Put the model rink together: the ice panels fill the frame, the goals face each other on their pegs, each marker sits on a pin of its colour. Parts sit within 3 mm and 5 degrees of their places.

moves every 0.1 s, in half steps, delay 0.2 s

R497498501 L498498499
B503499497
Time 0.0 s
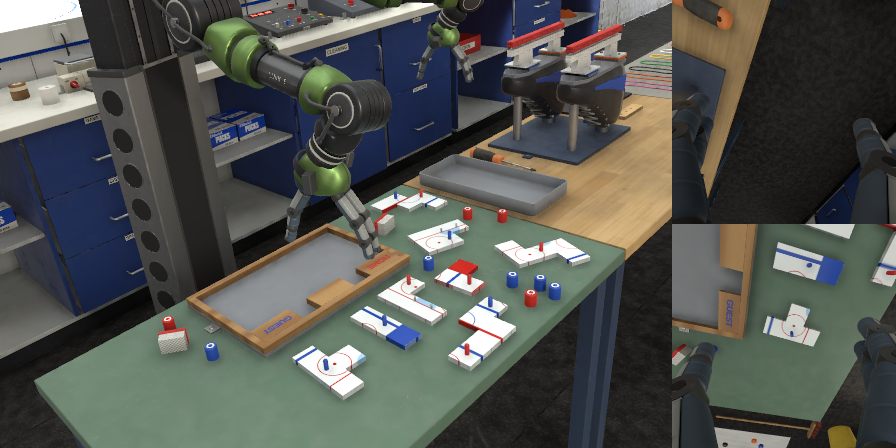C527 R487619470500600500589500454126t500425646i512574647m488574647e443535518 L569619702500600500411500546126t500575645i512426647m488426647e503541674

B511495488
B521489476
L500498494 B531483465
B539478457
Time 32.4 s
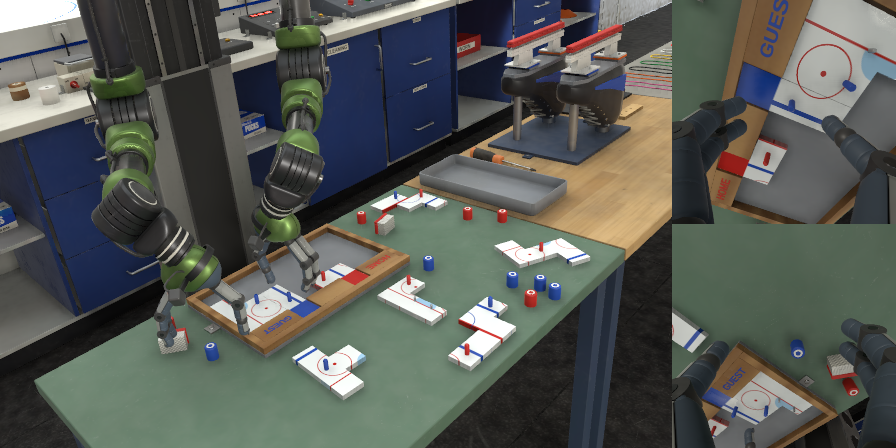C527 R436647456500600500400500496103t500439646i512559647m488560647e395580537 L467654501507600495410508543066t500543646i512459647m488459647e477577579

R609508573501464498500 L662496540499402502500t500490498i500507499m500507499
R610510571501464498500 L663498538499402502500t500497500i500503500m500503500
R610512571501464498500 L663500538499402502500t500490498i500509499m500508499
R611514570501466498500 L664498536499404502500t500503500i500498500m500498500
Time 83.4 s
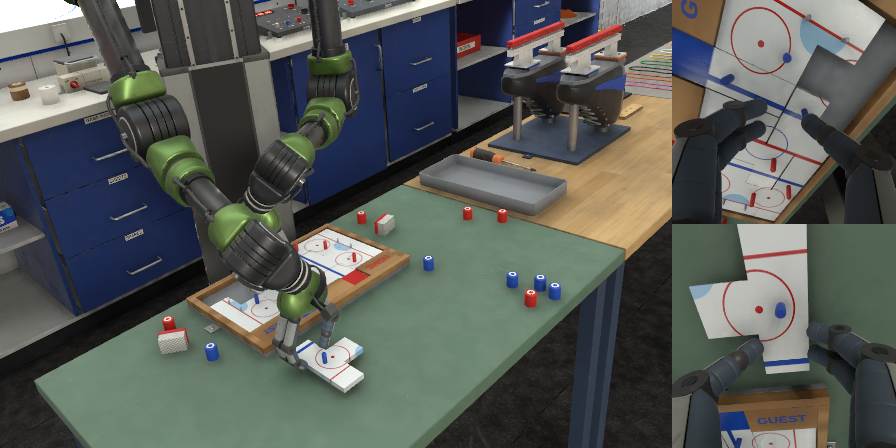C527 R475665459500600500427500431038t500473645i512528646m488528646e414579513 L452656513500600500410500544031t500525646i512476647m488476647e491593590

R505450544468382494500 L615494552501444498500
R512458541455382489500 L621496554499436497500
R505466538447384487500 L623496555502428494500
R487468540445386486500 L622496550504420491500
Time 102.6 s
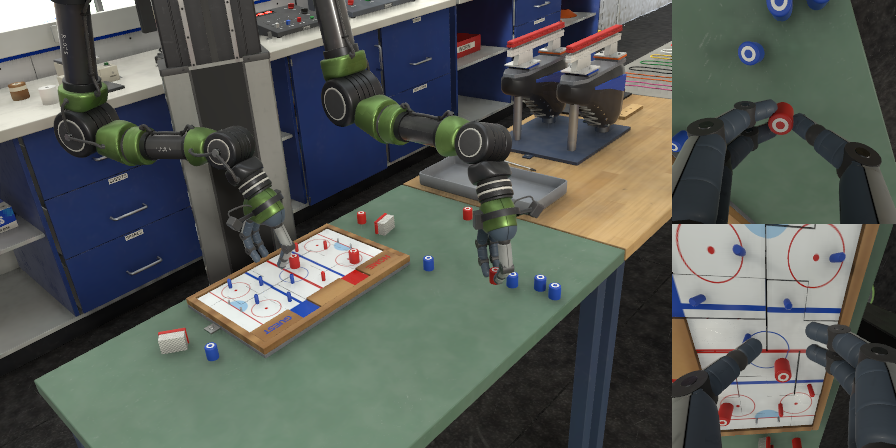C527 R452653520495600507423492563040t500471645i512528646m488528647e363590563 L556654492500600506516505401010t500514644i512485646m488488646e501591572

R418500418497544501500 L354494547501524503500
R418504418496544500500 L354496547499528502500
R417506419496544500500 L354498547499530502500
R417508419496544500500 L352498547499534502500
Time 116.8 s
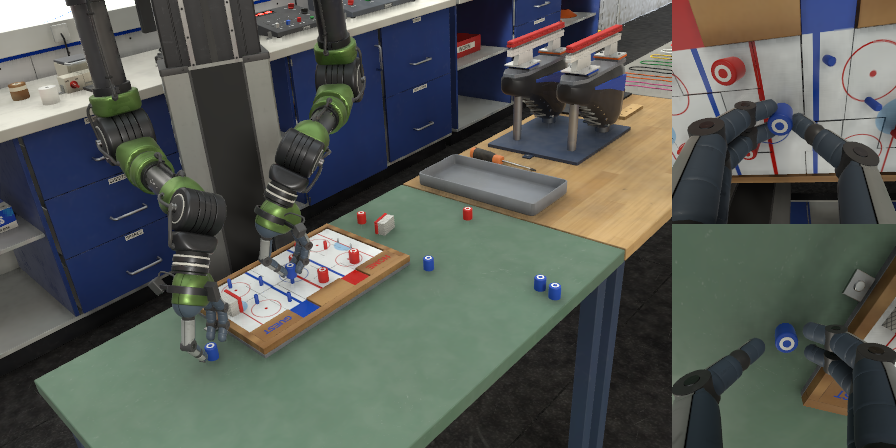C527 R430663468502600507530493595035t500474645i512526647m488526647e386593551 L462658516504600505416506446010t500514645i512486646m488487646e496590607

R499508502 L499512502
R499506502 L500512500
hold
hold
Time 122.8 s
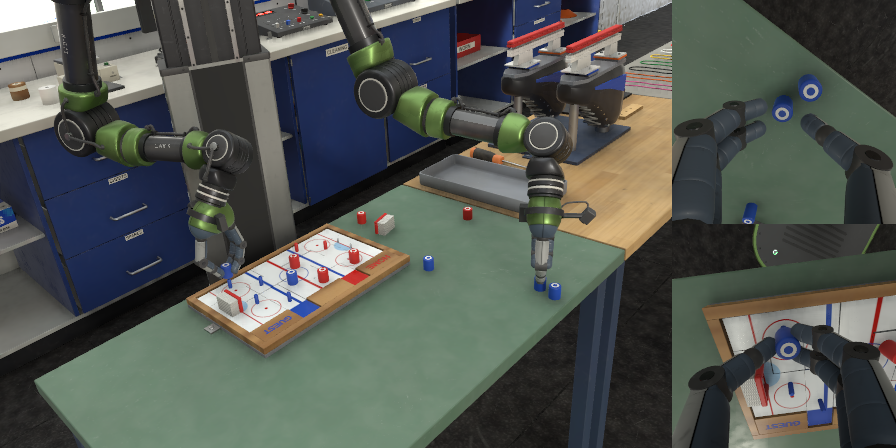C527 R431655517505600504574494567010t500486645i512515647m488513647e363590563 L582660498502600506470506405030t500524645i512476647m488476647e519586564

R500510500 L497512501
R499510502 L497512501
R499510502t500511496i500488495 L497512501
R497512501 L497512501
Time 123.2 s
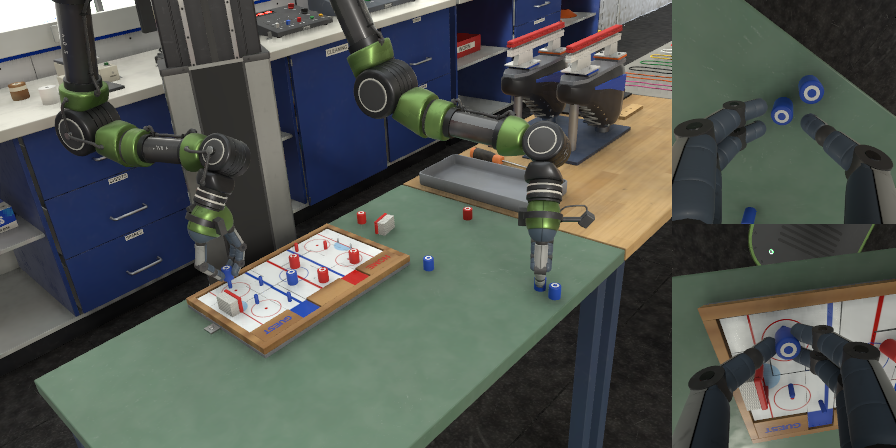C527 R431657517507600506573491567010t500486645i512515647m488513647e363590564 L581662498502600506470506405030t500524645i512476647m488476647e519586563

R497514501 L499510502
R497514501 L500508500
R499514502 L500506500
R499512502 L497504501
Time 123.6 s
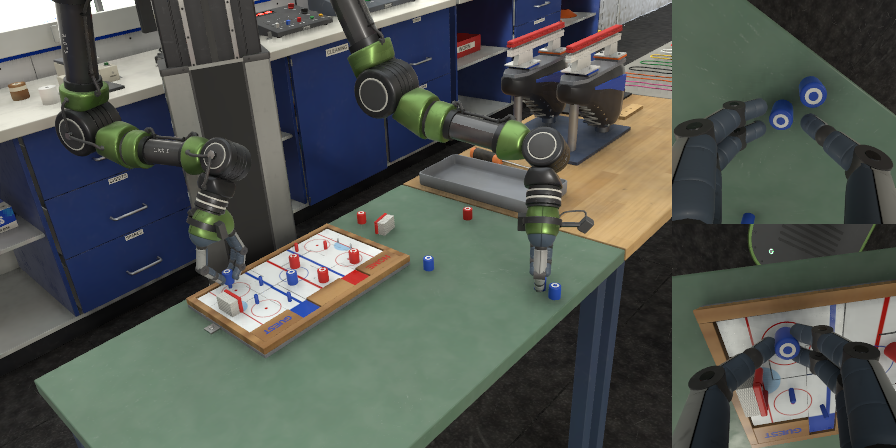C527 R431659517507600506573491567010t500486645i512514646m488512646e364590564 L581664498502600506470506405030t500524645i512476647m488476647e519586563

L497502501
R497504501
hold
hold
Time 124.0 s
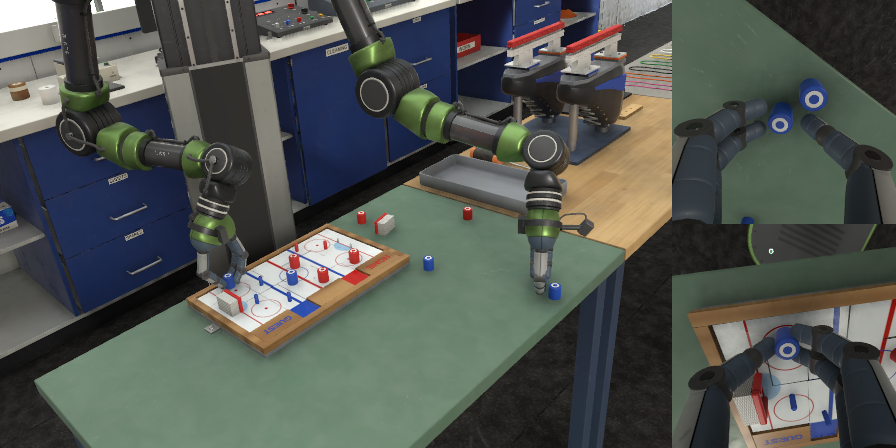C527 R431661517507600506573491567010t500486645i512514646m488512646e364590564 L581665498502600506470506405030t500524645i512476647m488476647e520585563

hold
Rt500509497i500492497m500493498 Lt500496500i500504500m500505500
R500502500t500503499i500497499m500498499 L502498501t500495500i500505500
Rt500499500i500501500m500501500 Li500505500m500505500
R499500502t500498500i500502500m500502500 Lt500495500i500505500m500505500
R497498501t500497500i500503500m500503500 Lt500495500i500505500m500505500
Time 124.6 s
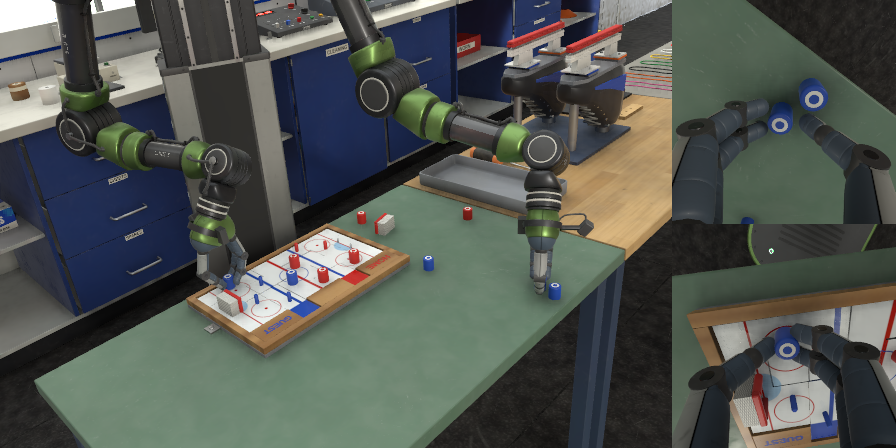C527 R431661517507600506573491567011t500485645i512514646m488513647e364590564 L581666498502600506470506405025t500522645i512479647m488479647e520585563

R497496501t500496500i500504500m500504500 Lt500495500i500505500m500505500
R497490501t500492500i500509500m500510500 Lt500495500i500505500m500506500
R497482501i500506500m500508500 Lt500501500i500505500m500501500
R499476502 Lt500497499i500503499m500503499
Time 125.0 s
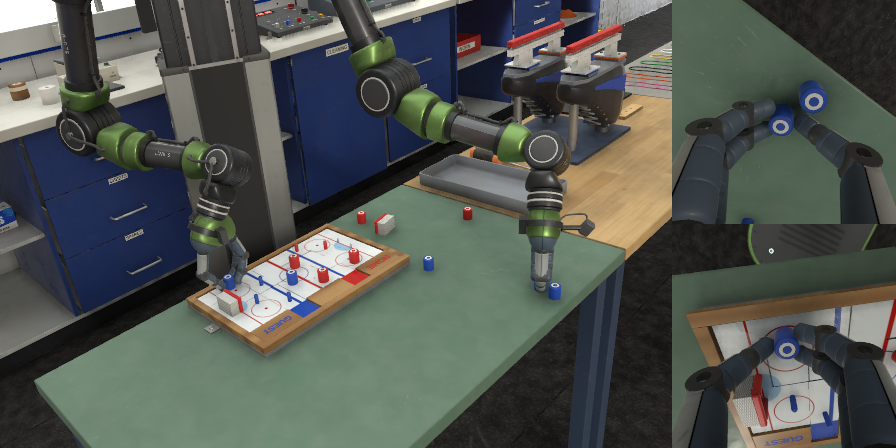C527 R431661517507600506573491567016t500483646i512517646m488515647e364590564 L582666498502600506470506405016t500517645i512484647m488483647e520585563

R498470499 L497496503t500491496i500505497m500507497
R494470493500502500500 L495484502t500487494i500507496m500509496
R487472484500504500500 L489468502500502500500t500490496i500505498m500507497
R478474473499508502500 L463452503500510500500i500506498m500508497
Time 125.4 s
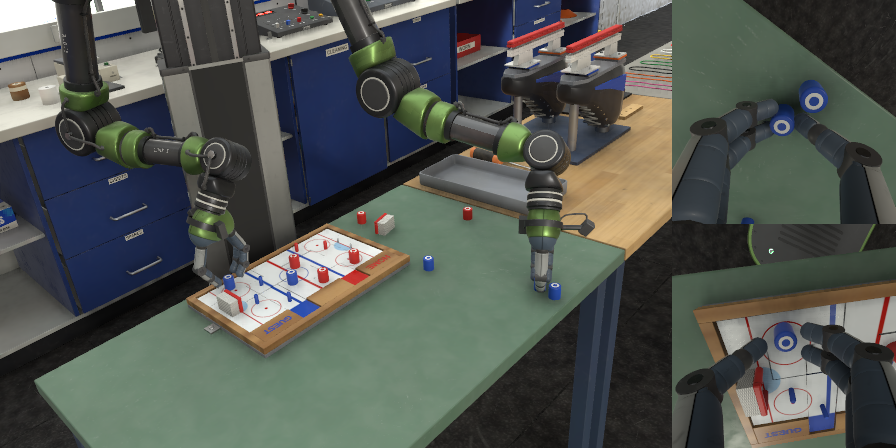C527 R431658517507600506573491567031t500476646i512523647m488523647e363590564 L582665498502600506470506405013t500516646i512486647m488485647e520585563

R470476461499510502500 L428446503500518500500m500509497
R460476447497512503500 L389448505500530500500
R452478435497512503500 L364454504500538500500t500491497i500507498m500510497
R447480426497512503500 L346468506500546500500t500489496i500508497m500511496
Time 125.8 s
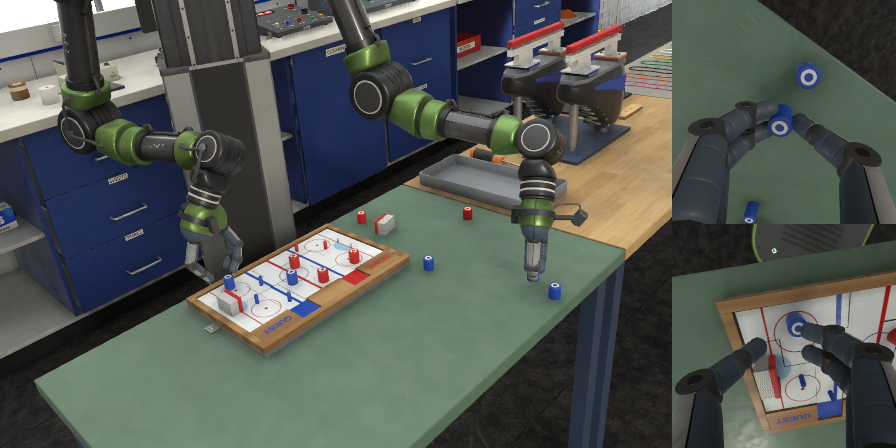C527 R428653513506600506576491564031t500475646i512523647m488524647e364590566 L576659498503600506465506406012t500515645i512486646m488484647e515587566

R444480421496512505500 L340482506500550500500t500488496i500509497m500512496
R441482418496510505500 L337492507499554502500
R442482416496508505500 L338494505501556503500
R442484416496504505500 L338496505501560503500m500512495
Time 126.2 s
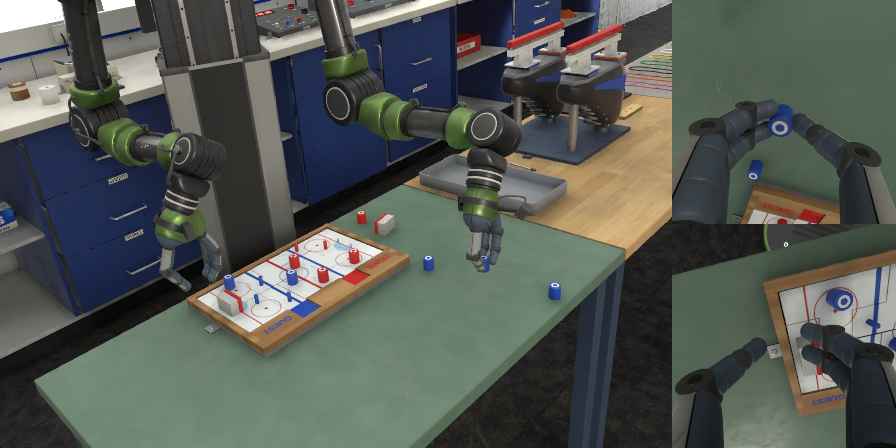C527 R421650502506600505580493560031t500475646i512523647m488524647e369590569 L555653499504600505446507416011t500515645i512487646m488485647e501592574

R443486419496502505500 L338496505501562503500
R447490426496502505500 L337498507499564502500
R452492435496500505500 L337500507499566502500
R461496445 L337500507499570502500
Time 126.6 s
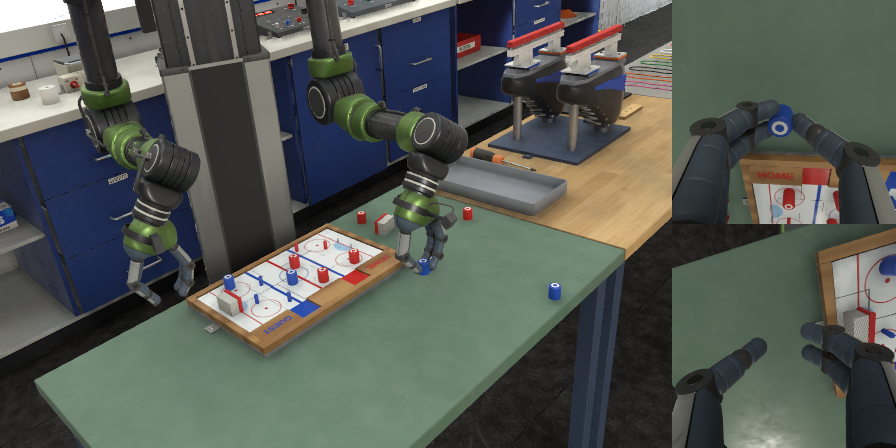C527 R411647487503600503583496556031t500475646i512523647m488524647e376592567 L527652500506600504421507439011t500514645i512487646m488484647e492593583

R468498454497498503500 L338500505501570503500
R476500467497498503500 L340502506501570503500
R483500477 L342504504501570503500
L355508505501564503500
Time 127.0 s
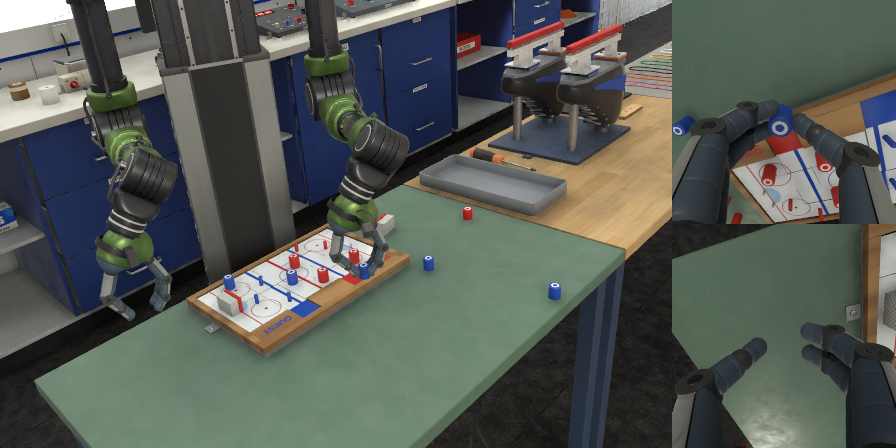C527 R402646476501600501583498556031t500475646i512523647m488524647e381592563 L499652500507600501403507475011t500514645i512487646m488485647e490593588

R495500496 L374510506501556503500
L405514503499540502500
L437516502499526502500
L466512500499514502500
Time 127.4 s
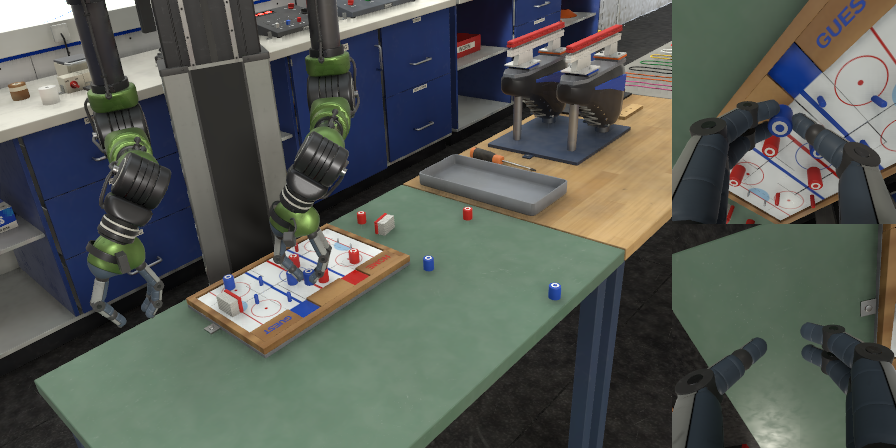C527 R400646471500600500582500557031t500475646i512523647m488524647e382593561 L470653501507600499402507519011t500514645i512487646m488485647e490593584

L487506501t500492497i500504499m500509497
hold
L499500502501500503500
Li500505498
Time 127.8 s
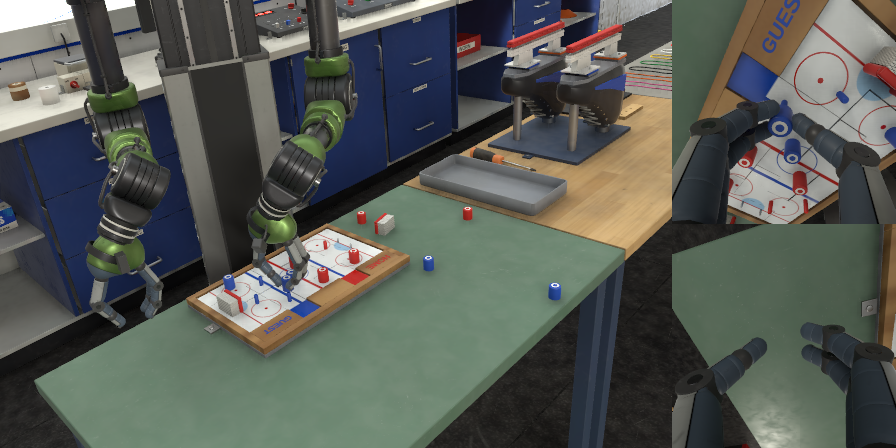C527 R399646471500600500582500557031t500475646i512523647m488524647e381593561 L462655501507600498405507530011t500514645i512487646m488485647e490593582

hold
hold
hold
R501498503 L501500503
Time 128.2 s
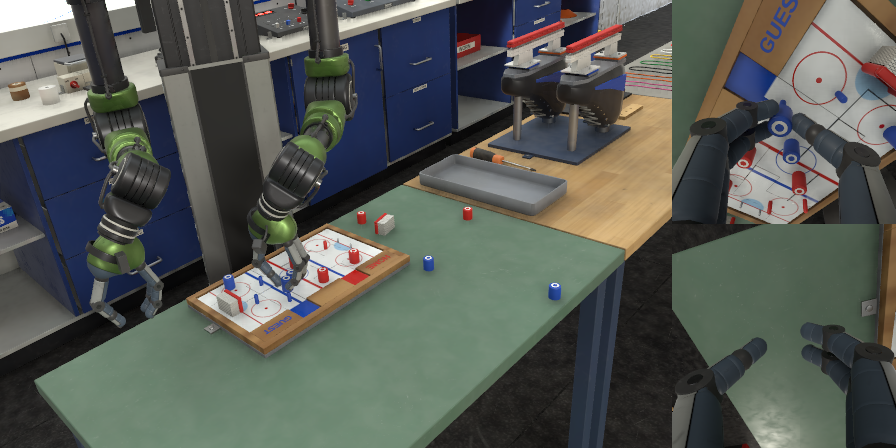C527 R400646471500600500582500557031t500475646i512523647m488524647e381593561 L462655501506600499405506531011t500514645i512487646m488484647e490593582

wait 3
L502500501
L501500498501500496500
L501502498504498495500
L499506497
L500510500
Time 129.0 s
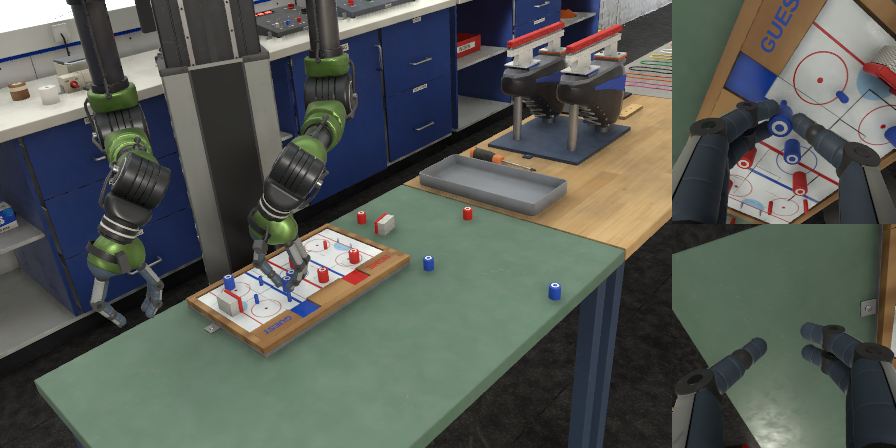C527 R400646472500600500582500557031t500475646i512523647m488524647e381593561 L462655501506600499405506531011t500514645i512487646m488484647e490593581

L500512500
L499512502
L499512502
L501512503
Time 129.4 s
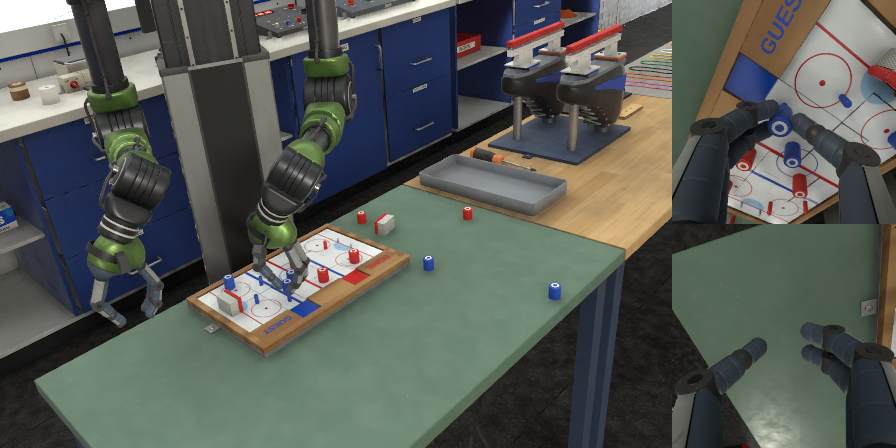C527 R400646471500600500582500557031t500475646i512523647m488524647e381593561 L462657501508600501405507530011t500514645i512487646m488484647e489593580

L501514503
L501514503
L499512502
L499508502
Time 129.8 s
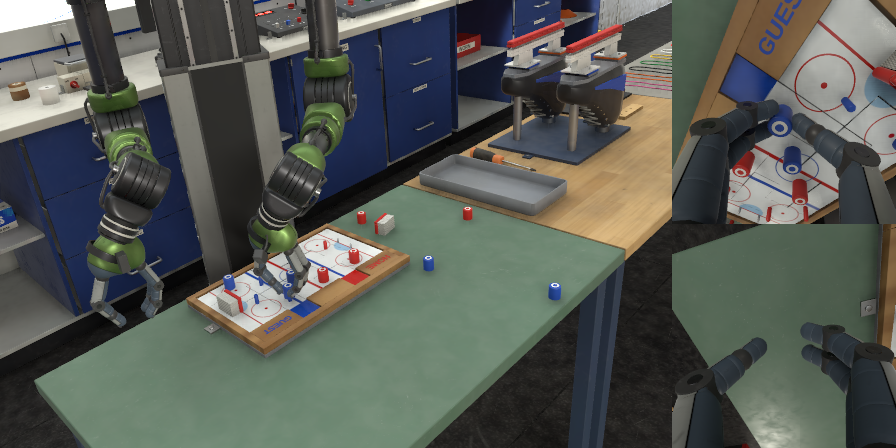C527 R400646472500600500582500557031t500475646i512523647m488524647e381593561 L462659501508600501405507530011t500515645i512487646m488484647e489593580

hold
hold
hold
L501500503t500495499i500503499m500506498
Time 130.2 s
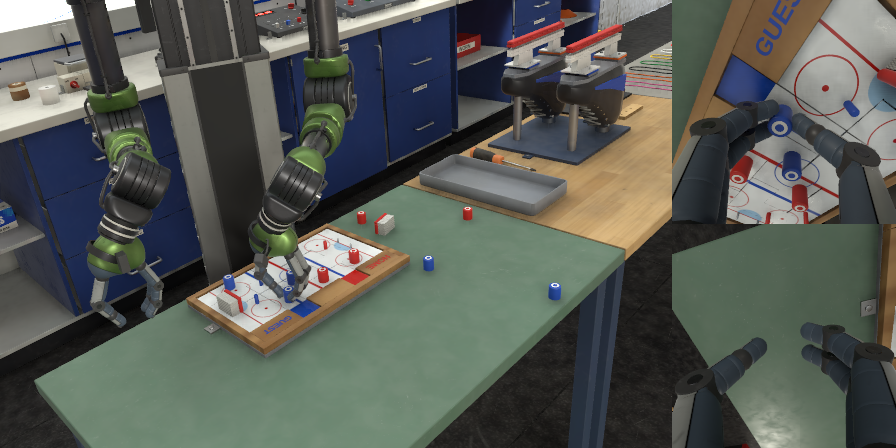C527 R400646472500600500582500557031t500475646i512523647m488524647e381593561 L462661501508600501405507530011t500515645i512487646m488484647e489593580

L501502503t500499500i500501500m500501500
Lt500501500i500499500m500499500
Lt500502500i500497500m500497500
L499498502t500503500i500496500m500496500
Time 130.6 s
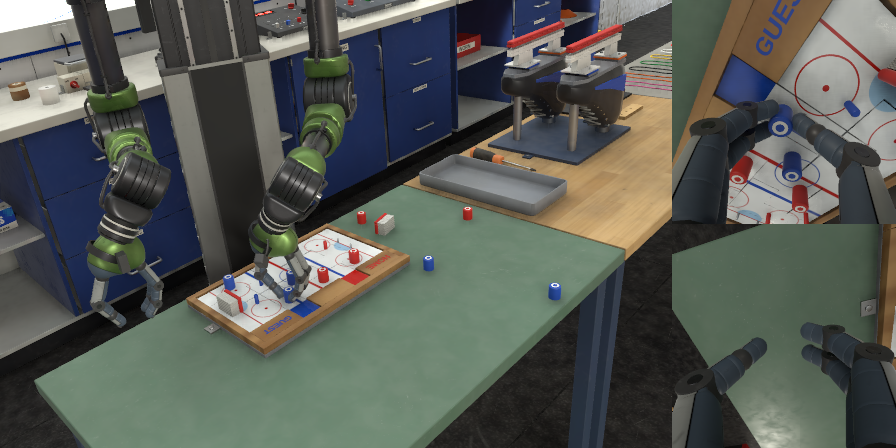C527 R400646472500600500582500557031t500475646i512523647m488524647e381593561 L462661501508600500405507530013t500515646i512487646m488484647e489593580

L500496500t500506500i500492500m500494500
L500490500t500508500i500491500m500494500
L500484500t500506500i500493500
L501476503i500497500m500498499
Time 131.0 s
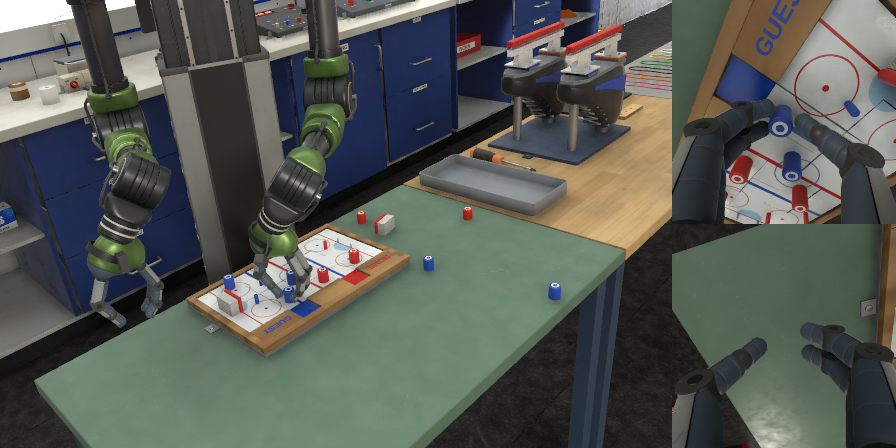C527 R400646472500600500582500557031t500475646i512523647m488524647e381593561 L462661501508600501405507530022t500520646i512481646m488479647e489593580

L503468503i500499500
R501500503 L517464500500496500500
L539464498500488500500
L573470493500478500500
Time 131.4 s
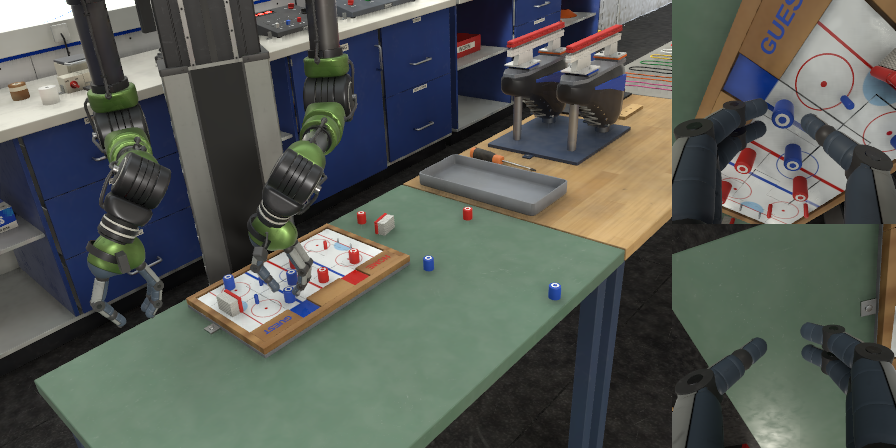C527 R400646472500600500582500557031t500475646i512523647m488524647e381593561 L462657501508600500405507530030t500524646i512477646m488476646e489593580

L605480493500468500500
L631488492500460500500
L647494491498454499500
L654498490498452499500
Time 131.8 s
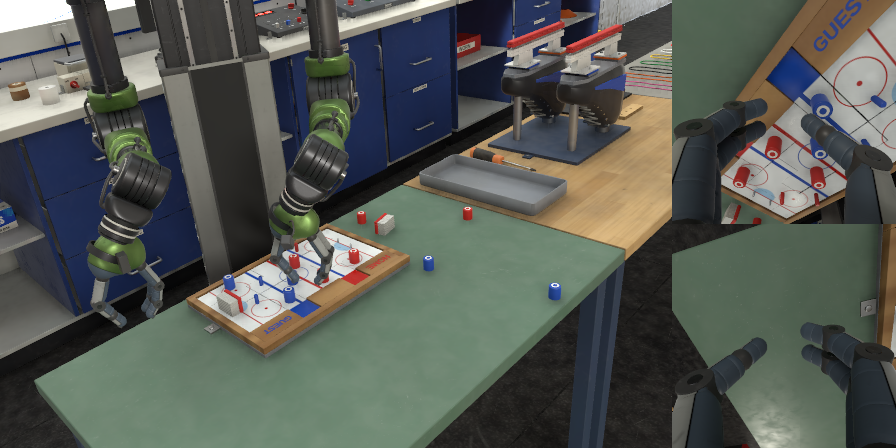C527 R400646472500600500582500557031t500475646i512523647m488524647e381593561 L473652500507600501402507519030t500525646i512477646m488476646e490593582

L656500488498452499500
L657502487499452497500
L656502488499454497500
L657502487499456497500
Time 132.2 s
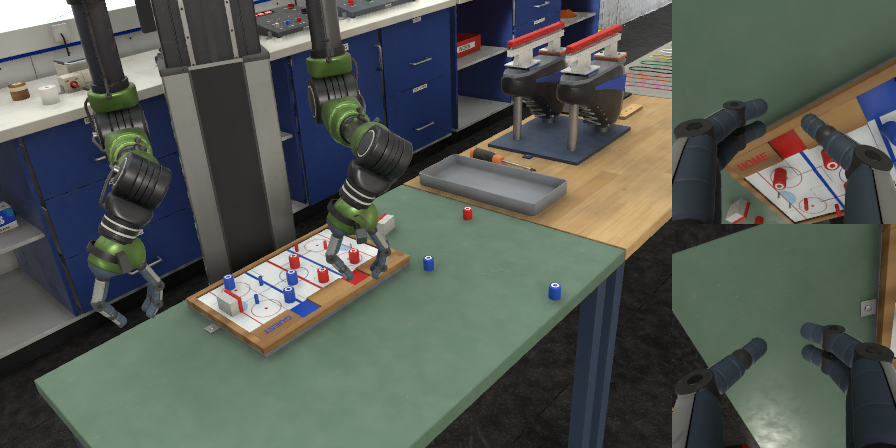C527 R400646472500600500582500557031t500475646i512523647m488524647e381593561 L502652497506600503401506488030t500525646i512477646m488476646e491593581

L658504489499460497500
L659504487499462497500
L659506487499464497500
L657506487499466497500
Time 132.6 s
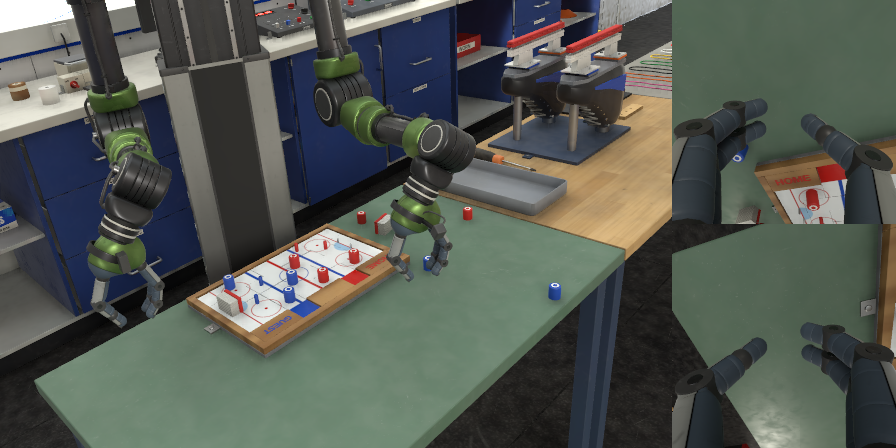C527 R400646472500600500582500557031t500475646i512523647m488524647e381592561 L529653495505600504407506463030t500525646i512477646m488476646e497592575

L656508488499470497500
L654510488498472499500
L652514489498476499500
L636518490499478497500
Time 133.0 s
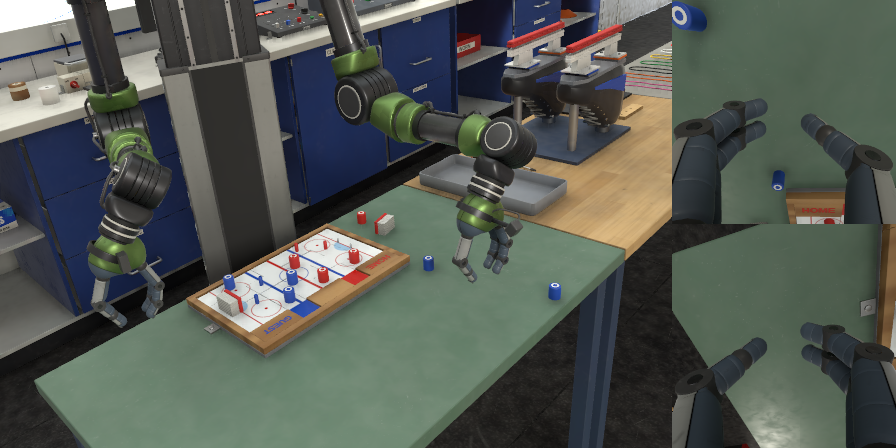C527 R400646472500600500582500557031t500475646i512523647m488524647e381592561 L557654493505600504417506445030t500525646i512477646m488476646e509589565

L616520493499484497500
L585518496499488497500
L556514498499492497500
L529508498
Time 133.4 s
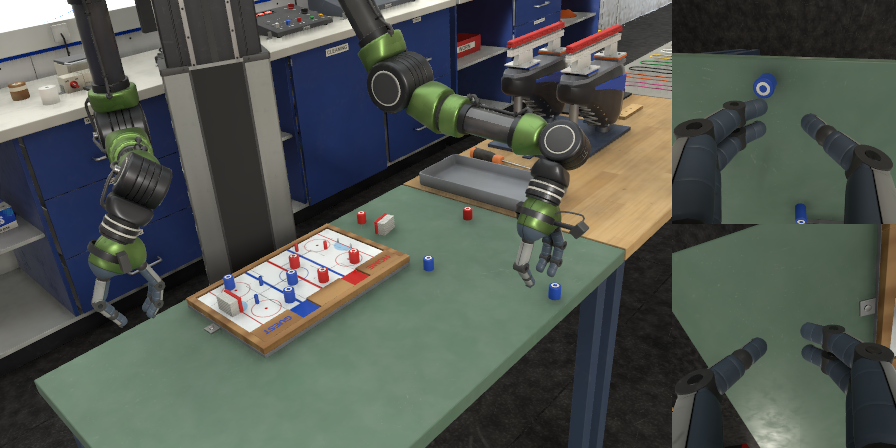C527 R400646472500600500582500557031t500475646i512523647m488524647e381592561 L580658491504600504424506435030t500525646i512477646m488476646e525581555

hold
hold
L497498501500500500500
hold
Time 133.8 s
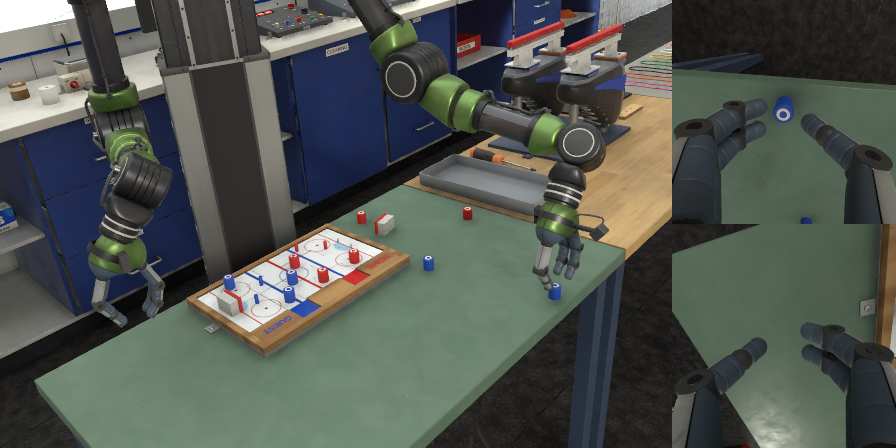C527 R400646472500600500582500557031t500475646i512523647m488524647e381592562 L586659491505600504426506433030t500525646i512477646m488476646e532576552

hold
L497502503
L497506503
L495512502
L495514502
L496514500500498500500
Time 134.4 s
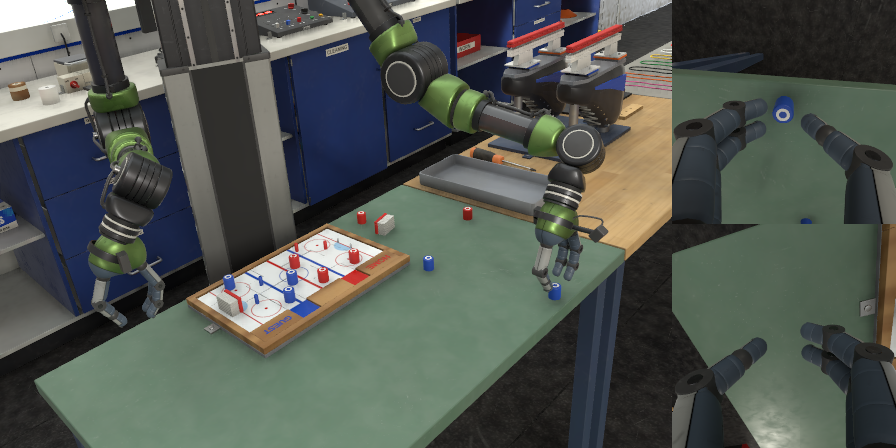C527 R400646472500600500582500557031t500475646i512523647m488524647e381592561 L586660491504600504426506433030t500525646i512477646m488476646e532576552

L497516501
L499514502
L499514502
L499508502
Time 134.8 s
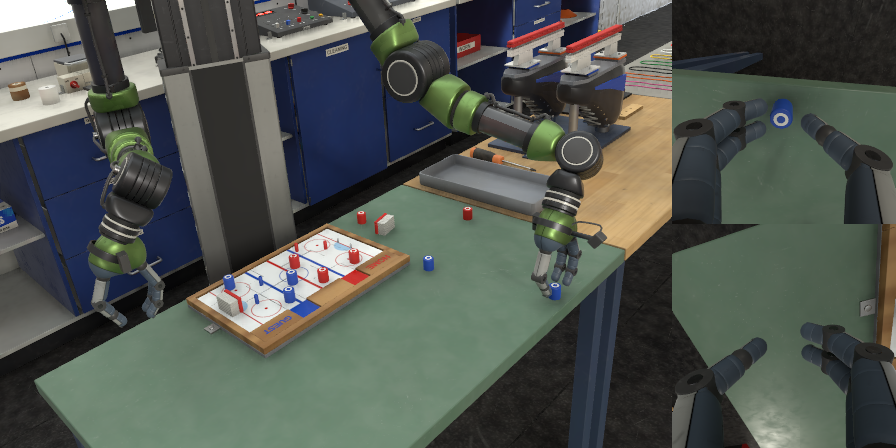C527 R400646472500600500582500557031t500475646i512523647m488524647e381592561 L585663491504600504427506432030t500525646i512477646m488476646e533575551

L497506501
hold
L497500501
hold
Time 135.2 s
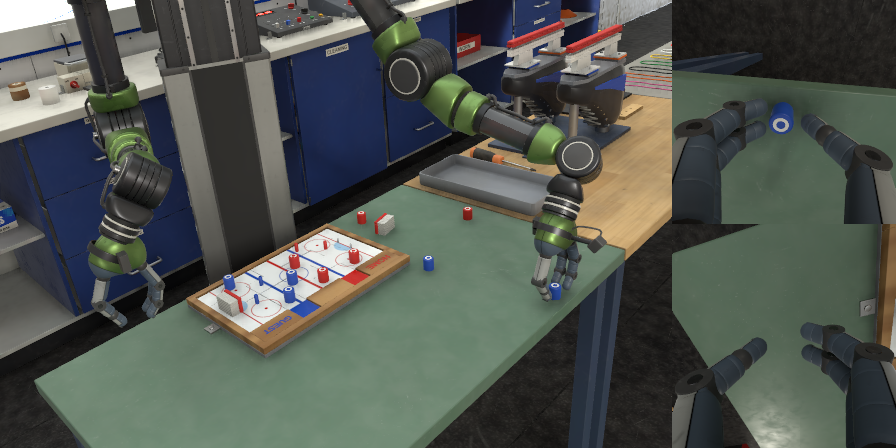C527 R400646472500600500582500557031t500475646i512523647m488524647e381592561 L586665491504600504427506432030t500525646i512477646m488476646e534575550

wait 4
L496496500
hold
hold
hold
L499498504t500496500i500504500m500503500
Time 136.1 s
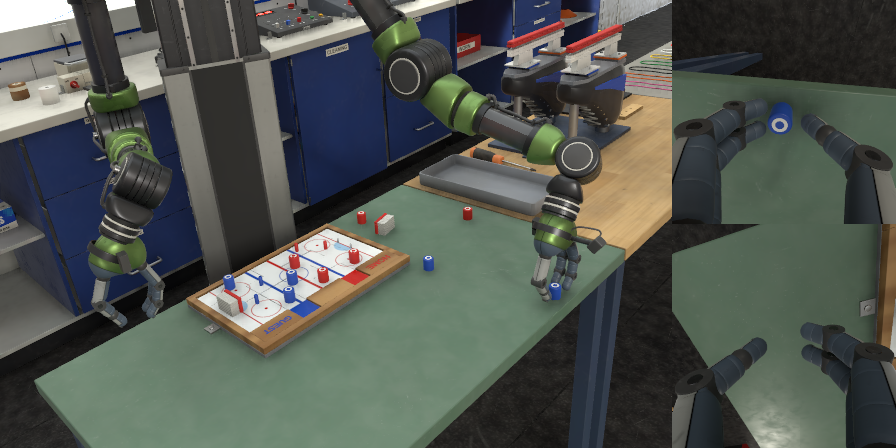C527 R400646472500600500582500557031t500475646i512523647m488524647e381592561 L585665491504600504427506432030t500525646i512477646m488476646e534575550

L500500504t500495500i500505500m500504500
Lt500495500
Lt500495500i500505500m500504500
Lt500495500i500505500m500504500
Lt500495500i500505500m500504500
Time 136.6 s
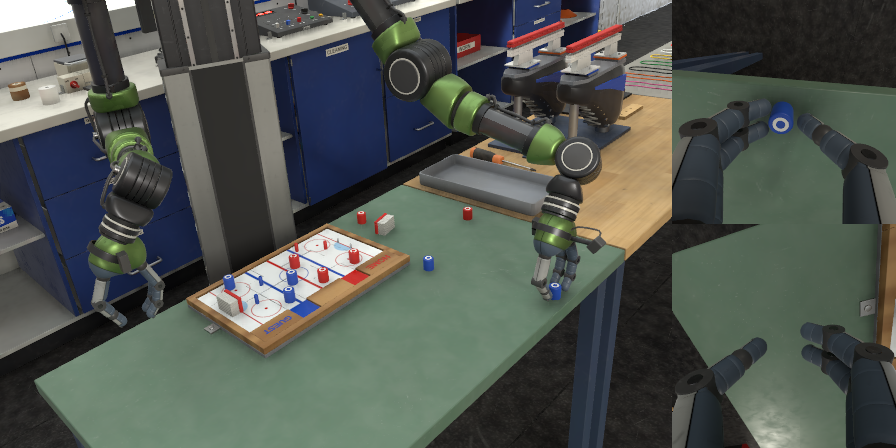C527 R400646472500600500582500557031t500475646i512523647m488524647e381592561 L585666491504600504427506432024t500521646i512480647m488479646e534575551

Lt500495500i500505500m500504500
Lt500500499i500500499m500504501
Lt500501499i500500499m500504500
L496496500m500505500
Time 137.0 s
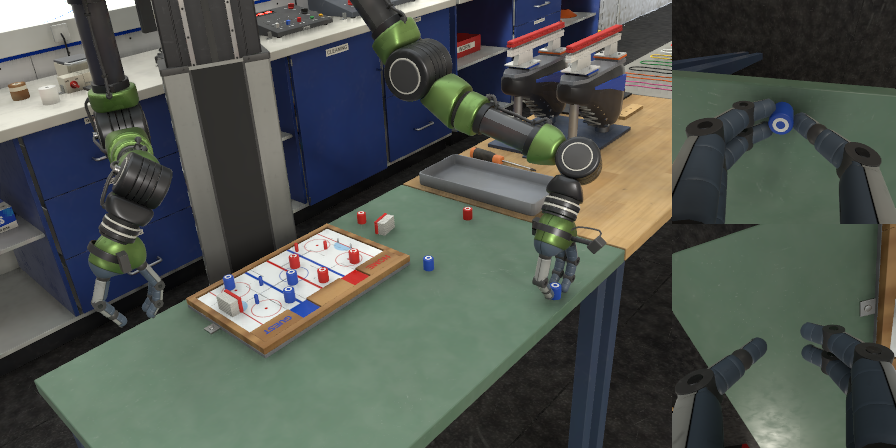C527 R400646472500600500582500557031t500475646i512523647m488524647e381592561 L586666491504600504427506432015t500516646i512484647m488483646e534574551

L489484502t500495499i500504499m500501499
L477470504498502499500t500489497i500507498m500504498
L449454511498504499500t500490497m500503498
R497498501 L418444518500506500500t500491497i500508498m500505498
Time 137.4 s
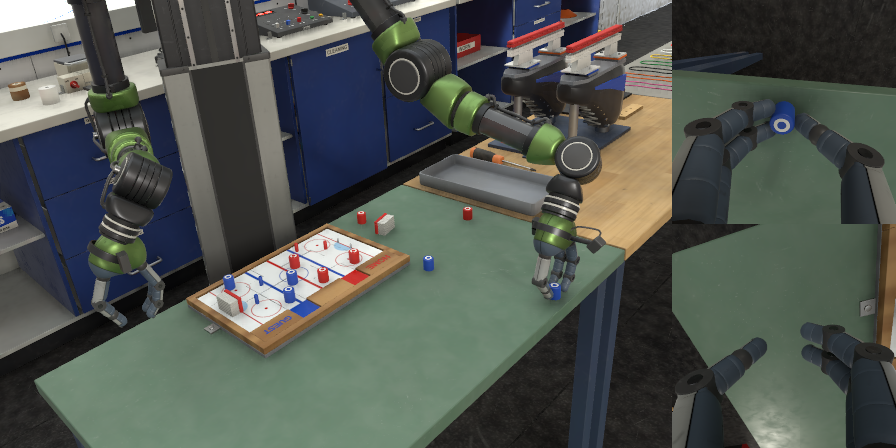C527 R400646472500600500582500557031t500475646i512523647m488524647e381592561 L585665491504600504427506432015t500517645i512484646m488486647e533575551

L384444524500510500500t500491497i500509498m500506498
L358450530500512500500t500490496i500511496m500507497
L342464532500516500500t500489496i500512496m500508497
L335476534502518501500t500488495i500513495
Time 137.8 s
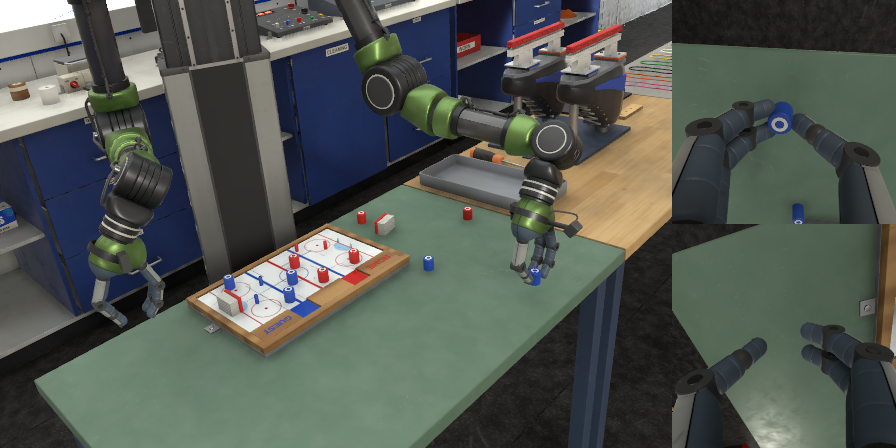C527 R400646472500600500582500557031t500475646i512523647m488524647e381592561 L574657493505600503424506435012t500514645i512484647m488486646e520584559

L333486533502522501500
L333492535501524503500
L333492535499528502500
L335494536499532502500
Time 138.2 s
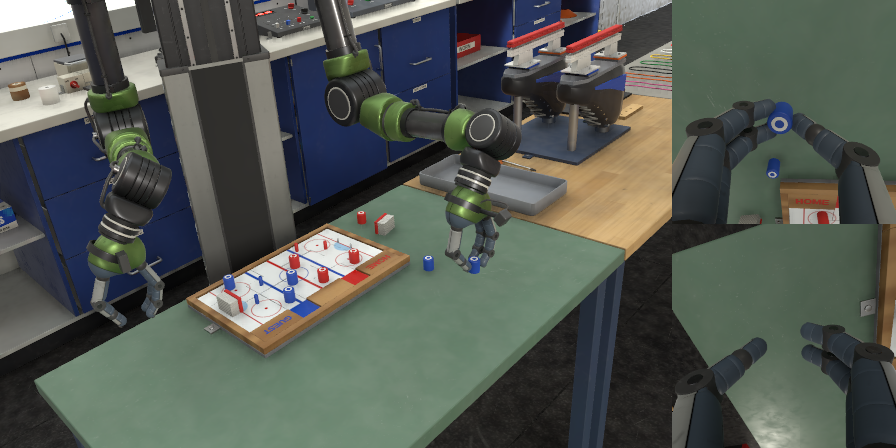C527 R400646472500600500582500557031t500475646i512523647m488524647e381593561 L550652498506600503419507442011t500514645i512484647m488487646e501591573

L335494534499536502500
L335494534501540503500
L335496534501544503500
L335496534501548503500
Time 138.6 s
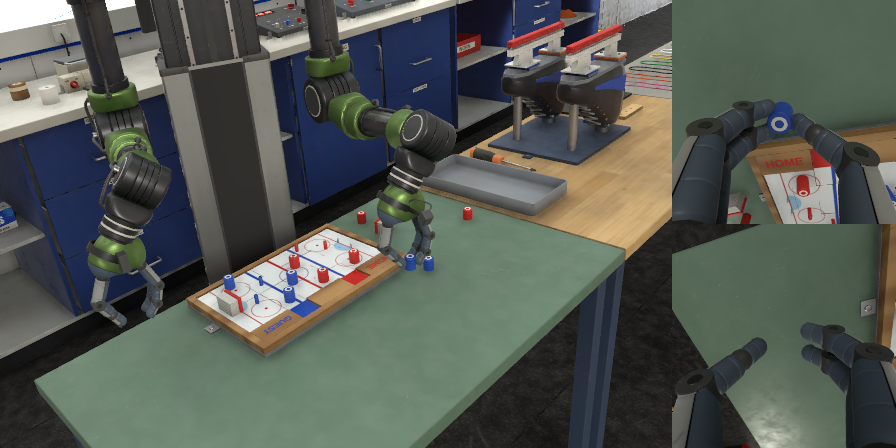C527 R400646472500600500582500557031t500475646i512523647m488524647e381593561 L521651503506600502410507456011t500514645i512484647m488487646e490593587

L335498534499550502500
L333500533499552502500
L333504533499554502500
L337506535501552503500
